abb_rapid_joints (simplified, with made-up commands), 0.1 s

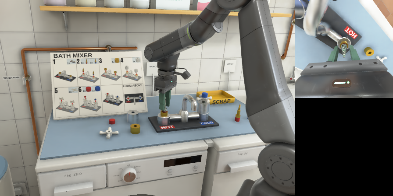R joints 14 34 82 0 65 -19, 533 -182 100, 0 0 -100, -9 100 0, 36. Torso joints 410. Base. Camera 71 589 471, 54 -76 -36, -81 -59 3
MoveAbsJ [13.6,34.1,81.6,-0.1,64.5,-18.5], v10, fine, tool0;
g_MoveTo 36.0;
Set_torso [409.9];
Set_base [0.0,0.0,0.0];

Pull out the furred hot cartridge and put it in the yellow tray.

MoveAbsJ [13.5,34.0,81.6,-0.1,64.6,-18.1], v10, fine, tool0;
g_MoveTo 0.0;
Set_base [-0.1,0.2,0.0];
